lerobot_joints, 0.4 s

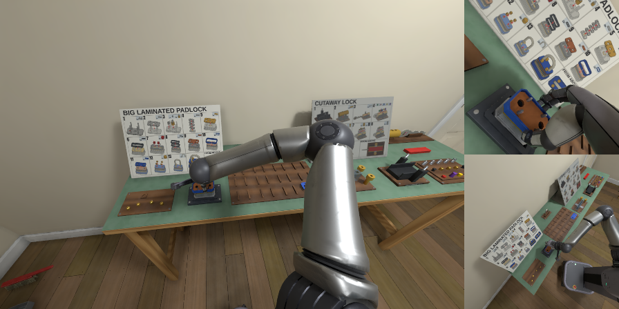R joints 132 45 42 118 -111 -65 100, 506 -166 65, 0 0 -100, 91 -43 0, 42, tips 13 13 104, 20 67 105, 5 67 105, -8 36 47. Torso joints 710. Base. Head -32 40. Camera 123 -47 543, 65 -41 -64, -53 -85 0
{"j1.pos": 131.9, "j2.pos": 44.9, "j3.pos": 42.0, "j4.pos": 118.1, "j5.pos": -111.4, "j6.pos": -64.9, "j7.pos": 99.8, "grip.pos": 52, "thumb_x.pos": 12.6, "thumb_y.pos": 13.0, "thumb_z.pos": 104.4, "index_x.pos": 20.0, "index_y.pos": 67.2, "index_z.pos": 105.5, "middle_x.pos": 5.4, "middle_y.pos": 67.3, "middle_z.pos": 105.0, "ring_x.pos": -8.3, "ring_y.pos": 35.7, "ring_z.pos": 46.7, "t1.pos": 710.3, "forward.pos": 0.0, "left.pos": 0.0, "turn_left.pos": 0.0, "pan.pos": -32.0, "tilt.pos": 39.9}

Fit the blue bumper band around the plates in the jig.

{"j1.pos": 130.5, "j2.pos": 44.5, "j3.pos": 41.3, "j4.pos": 118.1, "j5.pos": -113.2, "j6.pos": -64.1, "j7.pos": 101.4, "grip.pos": 33, "thumb_x.pos": 14.4, "thumb_y.pos": 33.2, "thumb_z.pos": 100.3, "index_x.pos": 18.9, "index_y.pos": 55.2, "index_z.pos": 103.2, "middle_x.pos": 5.1, "middle_y.pos": 58.3, "middle_z.pos": 103.0, "ring_x.pos": -8.2, "ring_y.pos": 35.3, "ring_z.pos": 47.0, "t1.pos": 710.3, "forward.pos": -0.1, "left.pos": -0.1, "turn_left.pos": 0.0, "pan.pos": -31.9, "tilt.pos": 39.9}
